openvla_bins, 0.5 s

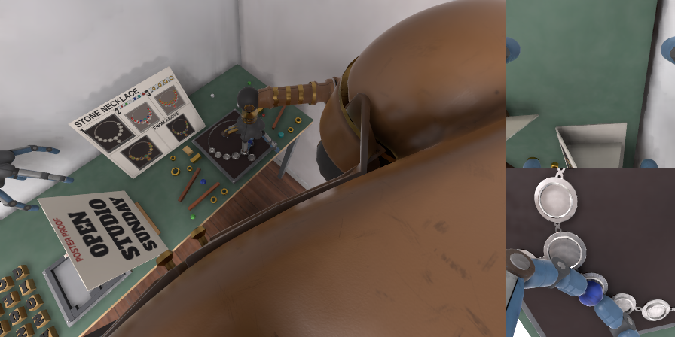R -15 -123 902, 0 40 92, 32 -87 38, 18, tips 0 -19 162, 132 0 168, 1 19 163, -135 0 167. L -761 36 683, 15 26 95, -99 -4 16, 190, tips 0 105 179, 105 0 179, 0 -105 179, -105 0 179. Base. Camera 811, 0 -40 -92

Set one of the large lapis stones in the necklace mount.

128 130 132 128 128 128 22 128 127 129 130 128 126 127 130 129 127 128 127 128 128 128 128 128 128 248 128 128 128 128 128 128 128 128 128 128 128 128 128 128 128
